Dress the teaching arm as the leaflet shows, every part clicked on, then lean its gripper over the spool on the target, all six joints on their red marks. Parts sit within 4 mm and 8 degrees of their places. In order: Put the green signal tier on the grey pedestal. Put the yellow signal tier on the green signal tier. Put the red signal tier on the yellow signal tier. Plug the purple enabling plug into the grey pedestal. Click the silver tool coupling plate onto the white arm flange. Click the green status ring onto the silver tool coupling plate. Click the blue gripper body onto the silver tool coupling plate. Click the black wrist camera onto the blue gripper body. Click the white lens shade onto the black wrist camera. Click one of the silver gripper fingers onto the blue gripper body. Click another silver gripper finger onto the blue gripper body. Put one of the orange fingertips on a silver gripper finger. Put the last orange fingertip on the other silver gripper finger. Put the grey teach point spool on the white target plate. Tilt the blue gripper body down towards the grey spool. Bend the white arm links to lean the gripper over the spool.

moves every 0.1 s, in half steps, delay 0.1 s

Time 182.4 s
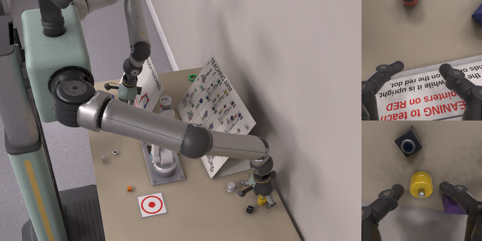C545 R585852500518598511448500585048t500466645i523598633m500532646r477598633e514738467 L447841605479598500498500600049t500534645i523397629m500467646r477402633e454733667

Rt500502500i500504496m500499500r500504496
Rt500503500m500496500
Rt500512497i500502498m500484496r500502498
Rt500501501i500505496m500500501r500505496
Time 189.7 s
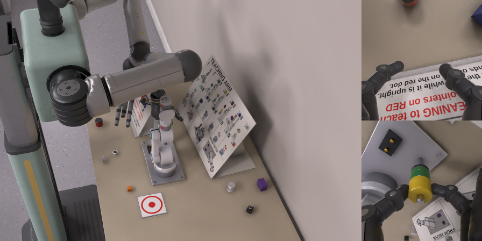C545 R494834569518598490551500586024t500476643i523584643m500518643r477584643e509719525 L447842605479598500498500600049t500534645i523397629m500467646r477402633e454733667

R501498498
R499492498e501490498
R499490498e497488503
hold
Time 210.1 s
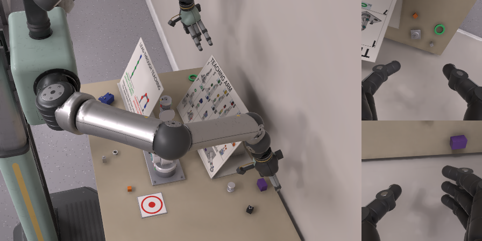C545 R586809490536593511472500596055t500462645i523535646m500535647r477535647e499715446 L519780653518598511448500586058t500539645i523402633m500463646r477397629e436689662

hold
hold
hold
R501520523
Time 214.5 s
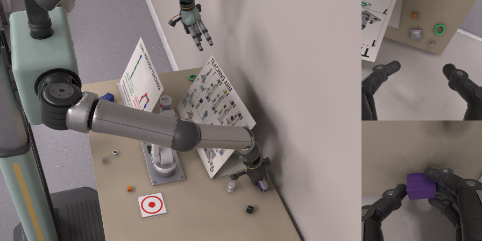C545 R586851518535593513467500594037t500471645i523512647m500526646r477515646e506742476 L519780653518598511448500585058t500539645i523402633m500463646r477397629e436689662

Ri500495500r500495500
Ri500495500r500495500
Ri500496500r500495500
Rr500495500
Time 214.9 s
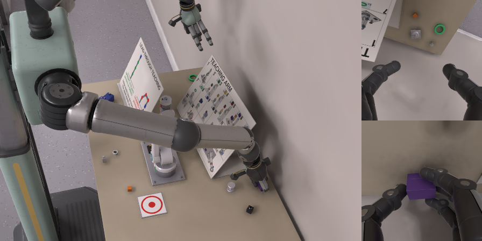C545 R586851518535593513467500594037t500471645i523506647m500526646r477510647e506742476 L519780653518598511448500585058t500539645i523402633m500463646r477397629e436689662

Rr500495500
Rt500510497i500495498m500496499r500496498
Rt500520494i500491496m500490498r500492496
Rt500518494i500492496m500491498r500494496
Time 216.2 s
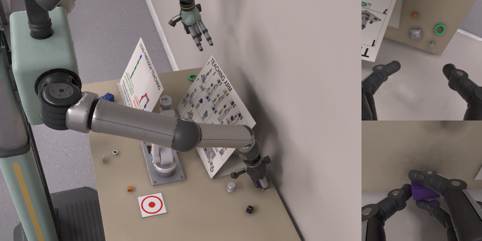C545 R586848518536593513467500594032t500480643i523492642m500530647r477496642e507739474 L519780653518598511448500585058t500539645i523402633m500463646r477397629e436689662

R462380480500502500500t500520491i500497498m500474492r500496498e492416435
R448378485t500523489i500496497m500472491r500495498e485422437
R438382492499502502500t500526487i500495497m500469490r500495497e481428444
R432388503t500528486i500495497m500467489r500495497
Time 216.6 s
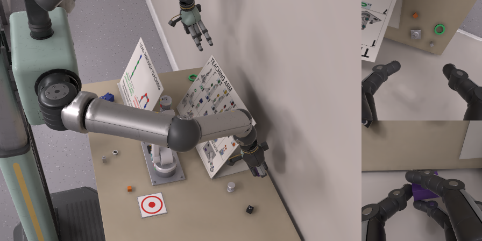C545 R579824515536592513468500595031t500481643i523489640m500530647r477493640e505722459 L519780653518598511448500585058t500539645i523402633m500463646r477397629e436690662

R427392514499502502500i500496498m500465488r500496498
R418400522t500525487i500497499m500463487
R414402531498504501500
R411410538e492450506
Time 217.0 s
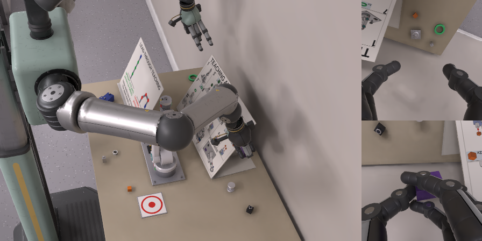C545 R563801517536592512469500595031t500485642i523484637m500534648r477488638e499709449 L519780653518598511448500585058t500539645i523402633m500463646r477397629e436689662

R409416548499502502500e495448517
R407426554499502502500e498452529
R405432561499504502500e498438548
R403440567e495426565
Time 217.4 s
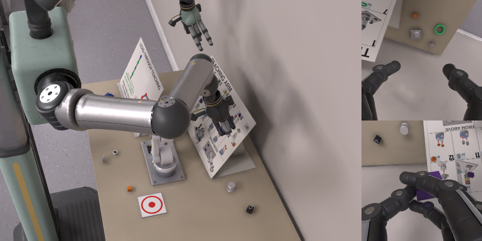C545 R544782527537592511471500596031t500485642i523483637m500534648r477487638e497698451 L519780653518598511448500585058t500539645i523402633m500463646r477397629e436689662

R403448574t500523489m500461486r500499500e489416580
R404460578499504502500e483420593
R405468582e480428603
R407478589500502500500e484450610
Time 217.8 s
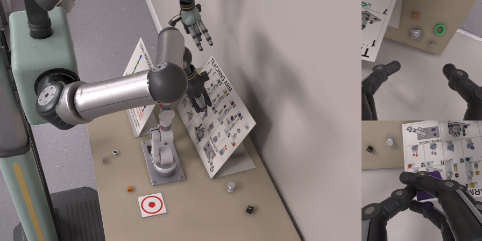C545 R524771543537593510473500596031t500485642i523483637m500534648r477487638e495681466 L519780653518598511448500585058t500539645i523402633m500463646r477397629e436689662

R417490584500502500500e490474605
R433504570e494490592
R454510551
R469512533
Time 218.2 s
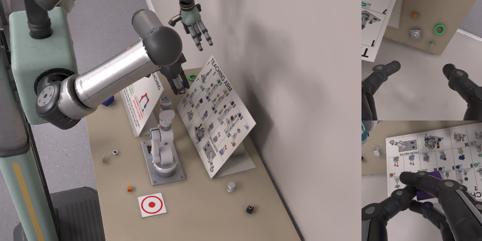C545 R506769562537593509475500597031t500485642i523483637m500534648r477486638e492673489 L519780654518598511448500586058t500539645i523402633m500463646r477397629e436689662

R483510516m500460485
R493502504
R498498499
hold
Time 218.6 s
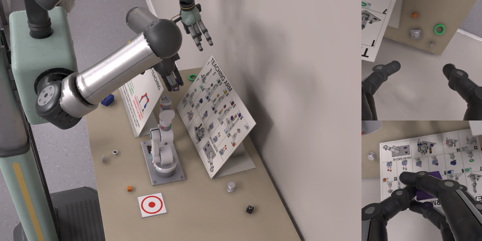C545 R502771567537593510475500597031t500485642i523483637m500534648r477486638e492673495 L519780654518598511448500586058t500539645i523402633m500463646r477397629e437689662

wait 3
R499500496
R500500494t500522489m500460484
hold
R499498498
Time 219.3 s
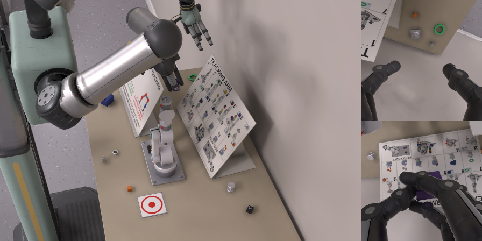C545 R502771566536593510475500597031t500485642i523483637m500534648r477486638e492674495 L519780654518598511448500585058t500539645i523402633m500463646r477397629e436689662

hold
B499500500
B492500500
B477501500
Rt500521490 B462501501
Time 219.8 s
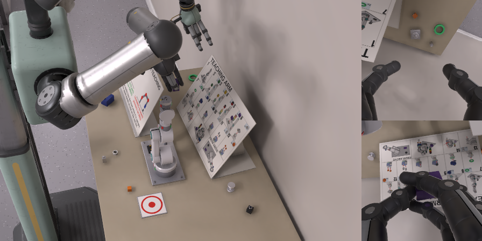C545 R502772566536593510475500597031t500485642i523483637m500534648r477486638e491674494 L518780653518598511448500585058t500539645i523402633m500463646r477397629e435689661

B451501501
B445501501
B445502501
B451502501
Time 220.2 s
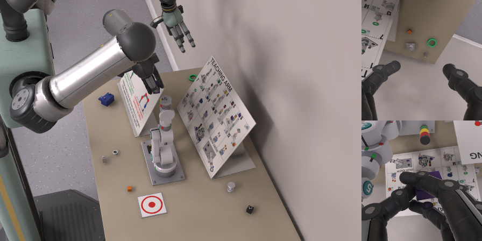C545 R481771561537592510474500597031t500485643i523483637m500533648r477486638e471673490 L498779648518598511448500585058t500539645i523402633m500463646r477397629e415689657

B462501501
B477500500
hold
hold
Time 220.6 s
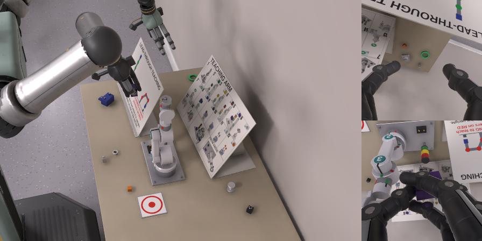C545 R464771557537592510474500597031t500485643i523483637m500533648r477486638e455674486 L481779644518598511448500585058t500539645i523402633m500463646r477397629e400689652

hold
hold
Rt500521491m500460483
hold
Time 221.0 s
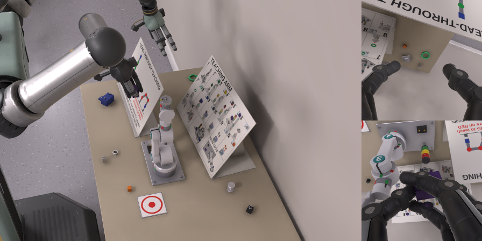C545 R466772557536593510474500597031t500485643i523483637m500533648r477486638e455674486 L483781645517598511448500585058t500539645i523402633m500463646r477397629e400689652

hold
hold
Rt500524489m500460483r500499500
hold
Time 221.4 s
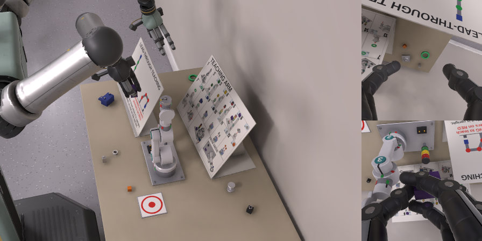C545 R465771557536593510474500597031t500483644i523483637m500532647r477486638e455674486 L482780644518598511448500585058t500539645i523402633m500463646r477397629e399689652

R499506498
R502532499
R512562502502500501500
R520590504
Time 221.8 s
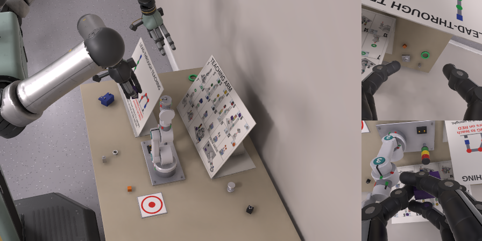C545 R466774557536593510474500597031t500483644i523483637m500532647r477485638e456676486 L482780644518598511448500585058t500539645i523402633m500463646r477397629e399689652

R522604504503500503500e533566522
R521610506e532572520
R523610507504498501500e530580517
R523608507506498502500e528582512
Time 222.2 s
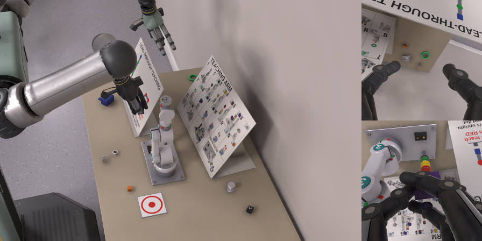C545 R471796559535593511475498597031t500483644i523483637m500532647r477485638e463689491 L482780644518598511448500585058t500539645i523402633m500463646r477397629e399689652

R524608505506500502500e522578511
R524612505506500502500e518582510
R522606504e514582510
R514588502504498501500
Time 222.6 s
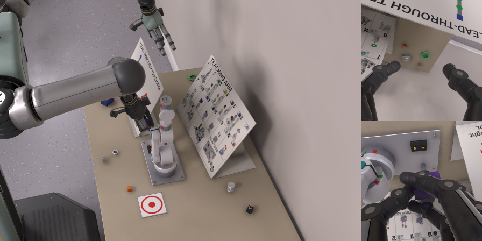C545 R476821561533593514474495596031t500483644i523483637m500532647r477485638e468707495 L482780644518598511448500585058t500539645i523402633m500463646r477397629e399689652

R506568502e508568494
R502546499e509560492
R501528498
R499512498
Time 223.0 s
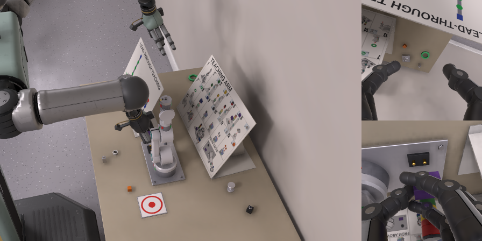C545 R479837561533593515473494596031t500483644i523483637m500532647r477485638e470721495 L482780644518598511448500585058t500539645i523402633m500463646r477397629e399689652

hold
hold
hold
R502520494500502500500
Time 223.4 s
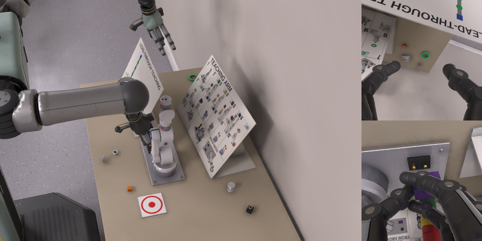C545 R479839561533593515473493596031t500483644i523483637m500532647r477485638e470723495 L482780644518598511448500585058t500539645i523402633m500463646r477397629e399689652

R502538492
R500536494
R501522498e499530496
R498514499e502530488
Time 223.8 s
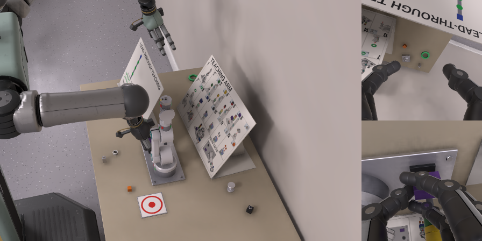C545 R479845561533593515474494596031t500483644i523483637m500532647r477485638e470728495 L482780644518598511448500585058t500539645i523402633m500463646r477397629e399689652

R497514497e501526490
R499514498e499520498
Re497516503
Rt500531480m500468491
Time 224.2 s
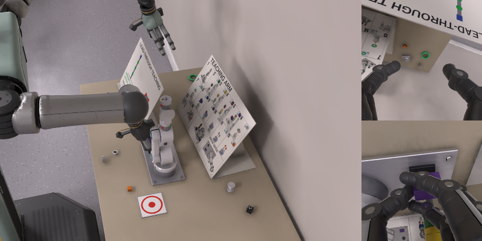C545 R479846561533593515474493596031t500483644i523483637m500532647r477485638e470731493 L481780644518598511448500585058t500539645i523402633m500463646r477397629e399689652

hold
R496514499
R496514499t500526485m500462490r500499499
R496514499t500520489m500457487
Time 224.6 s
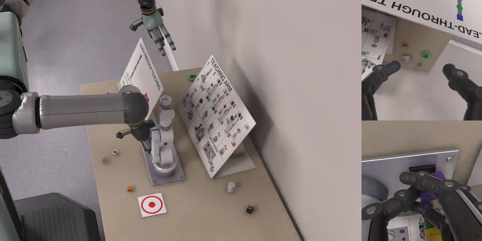C545 R479846561533593516474493596030t500492638i523483637m500540648r477485638e470732492 L482780644518598511448500585058t500539645i523402633m500463646r477397629e399689652

R497514497t500516492m500453486
R497514495
Rt500514494r500500501
hold
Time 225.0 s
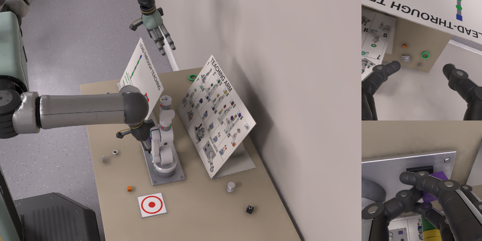C545 R479847562533593516474492596030t500494638i523483637m500541649r477485637e470732493 L481780645518598511448500585058t500539645i523402633m500463646r477397629e399689652

hold
R497516491t500515493m500452485r500499499
R497520491
Rt500518490m500457489r500501500
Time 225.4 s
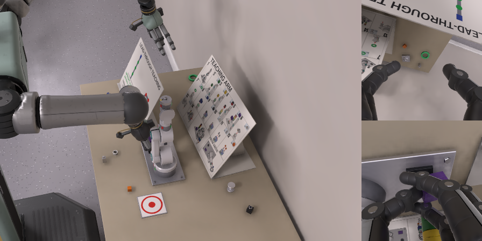C545 R479847562533593516474492596030t500494638i523483637m500541649r477484637e470732493 L481780644518598511448500585058t500539645i523402633m500463646r477397629e399689652

hold
hold
hold
R496510493
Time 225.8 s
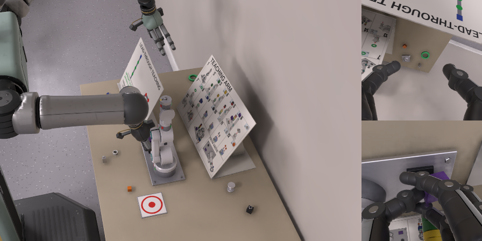C545 R479847561533593517474492596029t500496636i523483637m500544649r477486638e470733492 L482780644518598511448500585058t500539645i523402633m500463646r477397629e399689652

R497504491
R498498491
R498492493
R498492493
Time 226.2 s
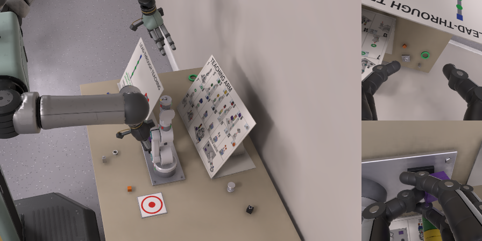C545 R479847561533593516474493596030t500496637i523483637m500544649r477486638e470732492 L482780645518598511448500585058t500539645i523402633m500463646r477397629e399689652

hold
Rt500517489m500456488
hold
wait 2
R498506499
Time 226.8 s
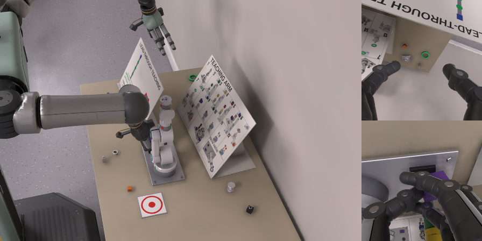C545 R479846560533593515474494596030t500495638i523483637m500543649r477486638e470732492 L482780644518598511448500585058t500539645i523402633m500463646r477397629e399689652

R498512499
R499516498
R497522495
hold
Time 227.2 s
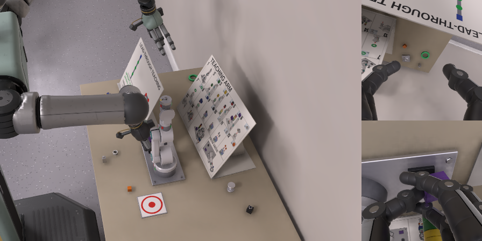C545 R479847561533593516474493596030t500496637i523483637m500543649r477486638e470733493 L481780644518598511448500585058t500539645i523402633m500463646r477397629e399689652

R498518493t500514492
hold
hold
R498520491
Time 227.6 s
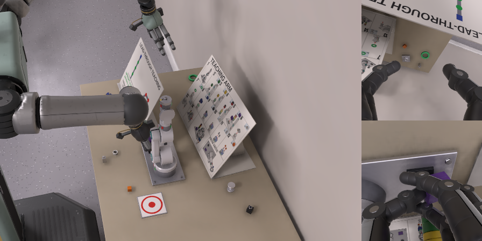C545 R479847561533593516474492596029t500498635i523483637m500545649r477486638e470733492 L482780644518598511448500585058t500539645i523402633m500463646r477397629e399689652

R498522491
hold
hold
R496512493e497504511
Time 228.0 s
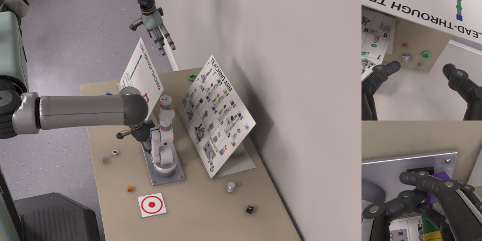C545 R479848561533593516474492596029t500498635i523483637m500545649r477486638e470733492 L481780644518598511448500585058t500539645i523402633m500463646r477397629e399689652

R496506493e500496508
R498500493
R498494493
R498494493
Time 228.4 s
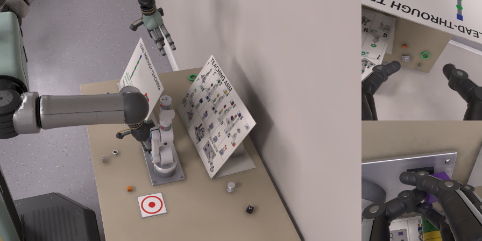C545 R479847561533593516474493596030t500497636i523483637m500545649r477485638e470732493 L482780645518598511448500585058t500539645i523402633m500463646r477397629e399689652

hold
Rt500516490m500456489
hold
hold
hold
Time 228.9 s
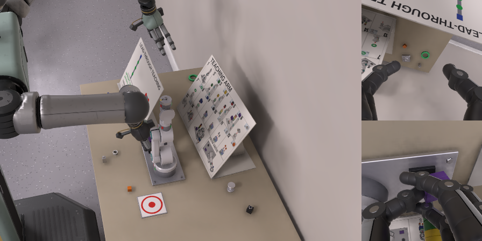C545 R479846561533593515474494596030t500496637i523483637m500544649r477485637e470732493 L482780644518598511448500585058t500539645i523402633m500463646r477397629e399689652

Rt500517489r500502501
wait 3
Rt500513492m500471495r500499500
Rt500505498m500488500r500499500
Rt500499500m500500501r500501500
Ri500501500m500501500
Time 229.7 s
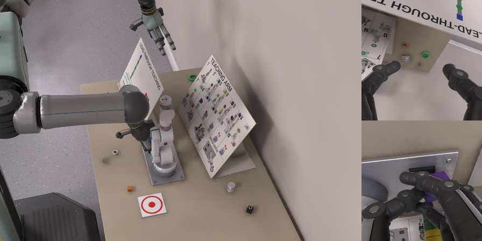C545 R479846561533593515474494596031t500496637i523483637m500545650r477486638e470732493 L482780644518598511448500585058t500539645i523402633m500463646r477397629e399689652

R499500498t500499500i500502500r500502500
Rt500499500m500499500r500502500
Rt500497501i500504501m500501501r500504501
Rt500487504i500514505m500508500r500513504
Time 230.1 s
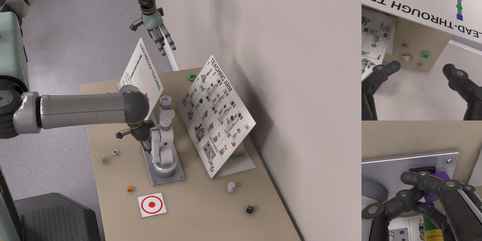C545 R479847561533593515474494596035t500494637i523484637m500547650r477488638e470732493 L482780644518598511448500585058t500539645i523402633m500463646r477397629e399689652

Rt500478506i500524507m500516498r500524506
Rt500478506i500527507m500516497r500529507
Rt500484504i500527505r500526505
Rt500490502i500524503r500519502
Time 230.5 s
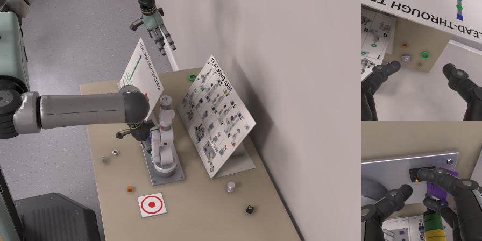C545 R479847561533593515474494596069t500475643i523508644m500562648r477513645e470732493 L482780644518598511448500585058t500539645i523402633m500463646r477397629e399689652

R498500499i500518502m500501499r500514501
R497502503i500511501r500510500
R496504505
R497502503i500503500m500499499r500503500
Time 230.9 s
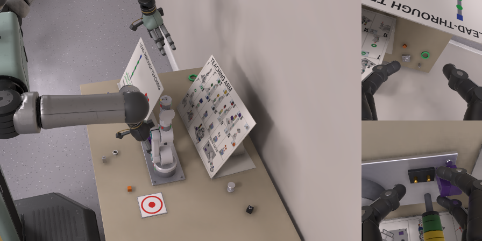C545 R479847561533593515474494596078t500469645i523529647m500564647r477530646e470732493 L482780644518598511448500585058t500539645i523402633m500463646r477397629e399689652

Rm500498500
Rm500498500
Rt500503500i500496500m500497500r500497500
Rt500504500i500495500m500495500r500496500
Rt500504500i500495500m500495500
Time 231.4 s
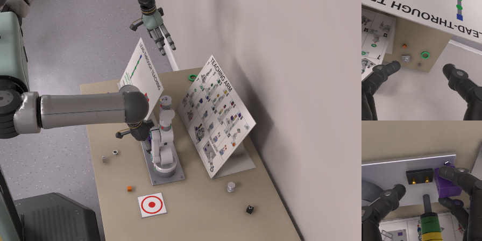C545 R479847562533593515474494596076t500469645i523530647m500562647r477531646e469733494 L482780644518598511448500585058t500539645i523402633m500463646r477397629e399689652

Rt500504500i500495500m500495500r500496500
Rt500504500i500495500m500495500r500496500
Rt500504500i500495500m500495500r500496500
Rt500504500i500495500m500495500r500496500
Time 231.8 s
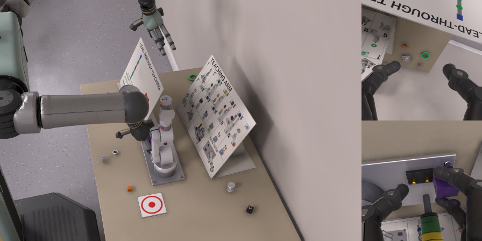C545 R479847562533593515474494596066t500473644i523524647m500557646r477526646e469733494 L482780644518598511448500585058t500539645i523402633m500463646r477397629e399689652

Rt500504500i500495500m500500501r500496500
Rt500504500i500495500m500501500r500496500
Rt500504500i500495500r500496500
Rt500504501i500495500r500496501
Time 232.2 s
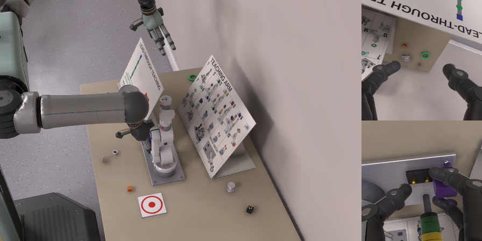C545 R479847562533593515474494596061t500477644i523518647m500556647r477521646e469733494 L482780644518598511448500585058t500539645i523402633m500463646r477397629e399689652

Rt500504500i500495500r500496500
Rt500504500i500495500r500496500
Rt500505500i500495500r500495500
Ri500495500r500495500
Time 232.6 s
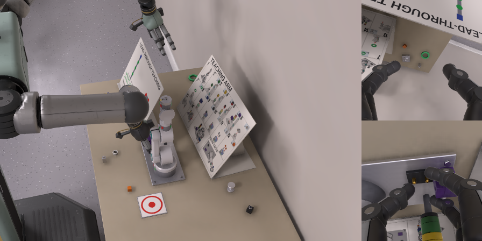C545 R479847562533593515474494596057t500482645i523512647m500556646r477517646e469733494 L482780644518598511448500585058t500539645i523402633m500463646r477397629e399689652

Rt500504500i500495500r500495500
Rt500505500i500495500r500495500
Rt500505500i500496500r500495500
Rt500505500r500495500
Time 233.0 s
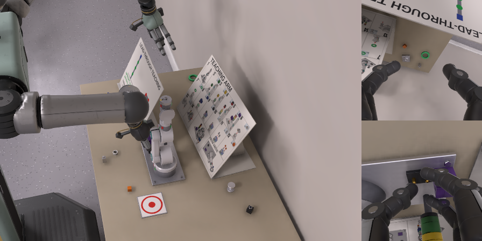C545 R479847562533593515474494596052t500486645i523507647m500556646r477511647e469733494 L482780644518598511448500585058t500539645i523402633m500463646r477397629e399689652

Rt500505500r500495500
Rt500501500m500499500r500498500
Rt500505498i500497499m500496501r500498499
hold
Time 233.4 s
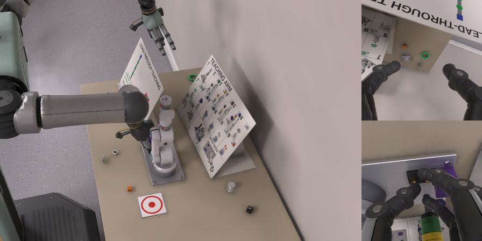C545 R479847562533593515474494596049t500490645i523504647m500556646r477506647e469732494 L482780644518598511448500585058t500539645i523402633m500463646r477397629e399689652

Rt500506498i500496499m500495501r500498499
Rt500504498i500497499m500495500
Rt500504498m500495500r500498499
Rt500504498i500498499m500495500r500498499
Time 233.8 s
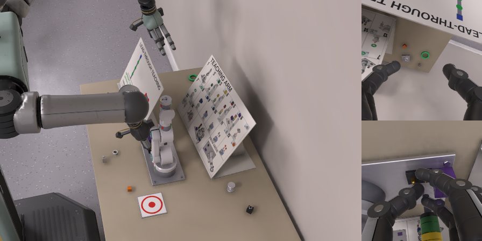C545 R479847562533593515474494596041t500495643i523501646m500554647r477505646e469733494 L482780645518598511448500585058t500539645i523402633m500463646r477397629e399689652

Rt500504498i500498499m500495500r500498499
Ri500497499m500494500r500498499
Rt500503498r500498499
Rt500504499i500498500m500494501r500497500
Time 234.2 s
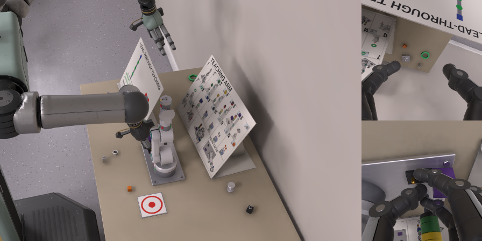C545 R479847562533593515474493596036t500499641i523499645m500552646r477503645e470732494 L482780644518598511448500585058t500539645i523402633m500463646r477397629e399689652

Rt500504499i500498500m500494501r500497500
Rt500504499i500498499m500493501
Rt500504499i500497499m500492501r500497499
Rt500504498i500497498m500491500
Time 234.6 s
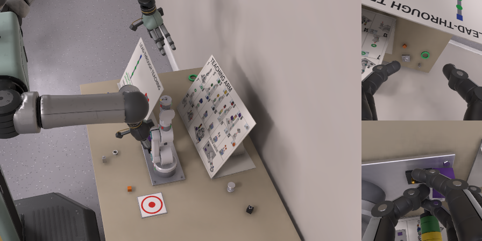C545 R479847562533593515474493596031t500502640i523496644m500551647r477500644e470732494 L482780644518598511448500585058t500539645i523402633m500463646r477397629e399689652

Rt500504498i500497499m500490500r500497499
Rt500504498i500497499m500490500r500497499
Rt500504498m500489500r500497499
Rt500505498i500498499r500497499
